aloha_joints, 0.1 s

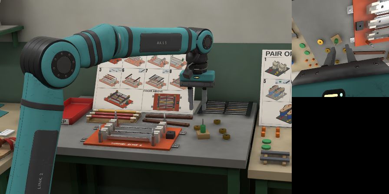R joints 13 11 86 0 82 -33, 755 -162 110, 0 1 -100, -34 94 0, 31. Camera -598 -880 598, 79 54 -28, 55 -83 -4
[0.230, 0.195, 1.507, 0.006, 1.436, -0.579, 0.28]

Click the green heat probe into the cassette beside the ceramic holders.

[0.251, 0.210, 1.503, -0.002, 1.421, -0.601, 0.28]
